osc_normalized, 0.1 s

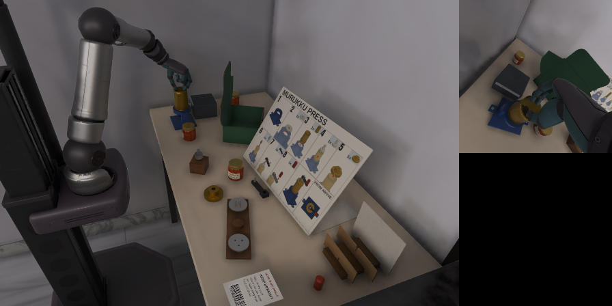R 422 405 171, 0 0 -100, 99 -11 0, 19, tips 16 30 124, 24 64 125, 7 64 125, -10 42 59, -22 40 53. Base. Camera 213 -826 731, 27 76 -59, 94 -33 1

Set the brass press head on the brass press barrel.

[-0.002, -0.002, 0.035, -0.003, -0.006, 0.007, 0.59, 0.000, 0.000, 0.000, 0.000, 0.000, 0.000, 0.000, 0.000, 0.000, 0.000, 0.000, 0.000, 0.000, 0.000, 0.000, 0.000, 0.000, 0.000]
